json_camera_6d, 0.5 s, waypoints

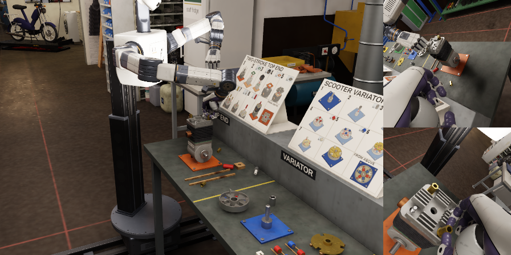R 82 -39 1669, 1 93 36, -53 -30 79, 0, tips 18 36 105, 18 60 107, 7 43 70, -10 40 62, -21 39 56. L 97 -279 1990, 1 93 37, 22 -36 91, 15, tips 17 -26 106, 17 -68 107, 7 -43 74, -10 -40 66, -22 -40 59. Base. Camera 787, -1 -93 -36
{"right": {"position": [0.082, -0.039, 1.669], "rotation": [-0.847, 0.199, -0.493, -0.532, -0.299, 0.792], "gripper": 0.000, "thumb": [0.018, 0.036, 0.105], "index": [0.018, 0.060, 0.107], "middle": [0.007, 0.043, 0.070], "ring": [-0.010, 0.040, 0.062], "little": [-0.021, 0.039, 0.056]}, "left": {"position": [0.097, -0.279, 1.990], "rotation": [-0.974, -0.077, 0.212, 0.225, -0.360, 0.906], "gripper": 0.015, "thumb": [0.017, -0.026, 0.106], "index": [0.017, -0.068, 0.107], "middle": [0.007, -0.043, 0.074], "ring": [-0.010, -0.040, 0.066], "little": [-0.022, -0.040, 0.059]}, "base": [0.000, 0.000, 0.000]}

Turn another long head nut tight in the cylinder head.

{"right": {"position": [0.083, -0.038, 1.666], "rotation": [-0.785, -0.221, 0.579, 0.620, -0.289, 0.730], "gripper": 0.000, "thumb": [0.018, 0.043, 0.102], "index": [0.020, 0.051, 0.103], "middle": [0.007, 0.043, 0.064], "ring": [-0.010, 0.040, 0.058], "little": [-0.021, 0.040, 0.052]}, "left": {"position": [0.097, -0.279, 1.990], "rotation": [-0.974, -0.074, 0.212, 0.225, -0.357, 0.906], "gripper": 0.015, "thumb": [0.017, -0.026, 0.106], "index": [0.017, -0.068, 0.107], "middle": [0.006, -0.043, 0.074], "ring": [-0.010, -0.040, 0.066], "little": [-0.021, -0.040, 0.059]}, "base": [0.000, 0.000, 0.000]}
